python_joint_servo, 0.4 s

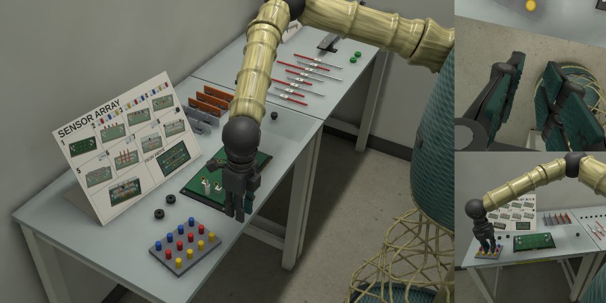R joints 103 8 74 99 102 74 -66, 635 201 165, -1 1 -100, -46 -89 0, 23. Torso joints 710. Camera 549 1049 1058, 11 -76 -64, -99 -15 1
arm.servo_j([1.806, 0.145, 1.291, 1.727, 1.779, 1.292, -1.149])
arm.gripper.move(0.023)
torso.move(0.710)

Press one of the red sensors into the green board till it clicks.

arm.servo_j([1.752, 0.180, 1.242, 1.589, 1.750, 1.266, -1.217])
